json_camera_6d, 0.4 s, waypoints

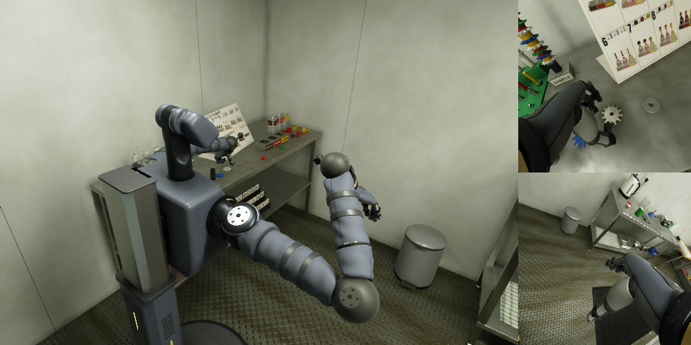R 279 135 905, -2 89 46, 93 -15 34, 96, tips 15 -12 123, 21 106 124, 4 106 125, -13 107 122, -28 104 102. L -188 -53 1769, 18 72 67, 81 28 -52, 30, tips 16 -16 107, 16 -79 108, 6 -44 74, -10 -40 66, -21 -39 60. Base. Camera 1613, 2 -89 -46
{"right": {"position": [0.279, 0.135, 0.905], "rotation": [-0.369, -0.430, 0.824, 0.929, -0.151, 0.337], "gripper": 0.096, "thumb": [0.015, -0.012, 0.123], "index": [0.021, 0.106, 0.124], "middle": [0.004, 0.106, 0.125], "ring": [-0.013, 0.107, 0.122], "little": [-0.028, 0.104, 0.102]}, "left": {"position": [-0.188, -0.053, 1.769], "rotation": [0.562, -0.633, 0.531, 0.807, 0.282, -0.518], "gripper": 0.030, "thumb": [0.016, -0.016, 0.107], "index": [0.016, -0.079, 0.108], "middle": [0.006, -0.044, 0.074], "ring": [-0.010, -0.040, 0.066], "little": [-0.021, -0.039, 0.060]}, "base": [0.000, 0.000, 0.000]}

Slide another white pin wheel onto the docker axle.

{"right": {"position": [0.279, 0.135, 0.904], "rotation": [-0.369, -0.430, 0.824, 0.929, -0.152, 0.337], "gripper": 0.096, "thumb": [0.015, -0.012, 0.123], "index": [0.021, 0.106, 0.124], "middle": [0.004, 0.106, 0.125], "ring": [-0.013, 0.107, 0.122], "little": [-0.028, 0.104, 0.102]}, "left": {"position": [-0.196, -0.010, 1.796], "rotation": [0.562, -0.632, 0.533, 0.807, 0.281, -0.519], "gripper": 0.030, "thumb": [0.015, -0.015, 0.107], "index": [0.016, -0.079, 0.107], "middle": [0.006, -0.044, 0.074], "ring": [-0.010, -0.041, 0.065], "little": [-0.021, -0.039, 0.060]}, "base": [0.000, 0.000, 0.000]}
